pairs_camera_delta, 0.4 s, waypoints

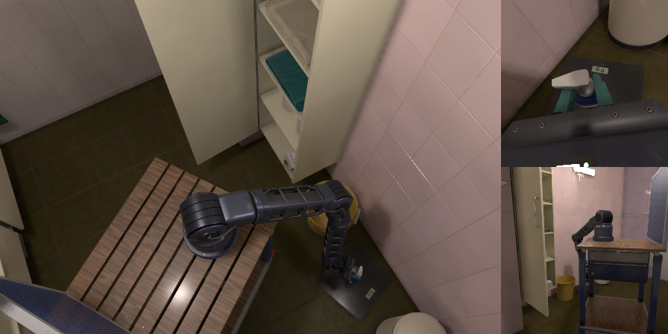R 551 546 2053, 76 45 47, -29 88 -37, 30. Camera 2316, -3 -40 -92

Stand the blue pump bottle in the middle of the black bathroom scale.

position x=+0 y=+5 z=+7 rotation rx=+0.1 ry=+0.0 rz=+0.0 grip=-7
